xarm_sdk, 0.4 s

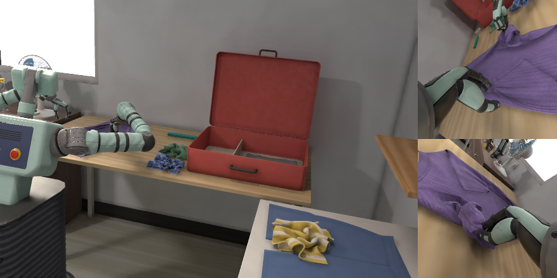R 596 -174 74, 0 0 -100, 58 82 0, 0, tips 13 35 103, 18 47 105, 3 48 104. L 616 157 132, 0 0 -100, -59 81 0, 33, tips 13 -17 105, 18 -62 106, 3 -62 105. Base. Camera -1209 -1099 748, 93 21 -31, 24 -97 8
right.set_servo_cartesian([596.4, -173.8, 73.6, 179.8, -0.1, 144.9])
right.set_gripper_position(2)
right.move_thumb(12.8, 34.7, 103.2)
right.move_index(17.8, 46.6, 104.7)
right.move_middle(2.5, 48.2, 104.4)
left.set_servo_cartesian([616.3, 157.2, 132.4, 179.9, 0.2, -144.2])
left.set_gripper_position(348)
left.move_thumb(12.5, -16.6, 104.6)
left.move_index(17.9, -62.1, 105.8)
left.move_middle(3.2, -62.3, 105.4)
base.move(0.0, 0.0, 0.0)

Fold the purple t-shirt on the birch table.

right.set_servo_cartesian([594.8, -196.1, 56.6, 179.9, 0.0, 144.9])
right.set_gripper_position(0)
right.move_thumb(16.0, 59.6, 90.1)
right.move_index(16.4, 29.8, 96.6)
right.move_middle(4.4, 40.2, 100.5)
left.set_gripper_position(345)
left.move_thumb(12.7, -16.6, 104.6)
left.move_index(17.9, -62.2, 105.7)
left.move_middle(3.2, -62.4, 105.4)
base.move(-0.1, 0.0, 0.0)
